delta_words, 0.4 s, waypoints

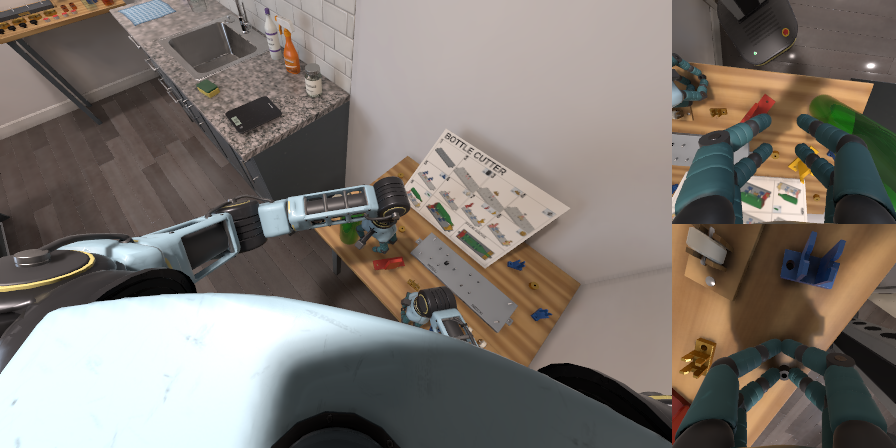R 242 788 73, 0 100 0, -32 0 -95, 0, tips 19 -9 128, 19 4 127, -19 12 130, -19 -12 130. L 109 605 251, 0 100 1, -73 -1 68, 26, tips 18 21 131, 19 -21 131, -19 -21 131, -19 20 131. Base. Camera 804, 0 89 45, 100 0 0

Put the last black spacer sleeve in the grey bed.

R right 2 up 2 cw 1 open 5t500497501i500503501m500495498r500505498 L right 0 tipaway 0t500500500i500500500m500499500r500500500 B500500500
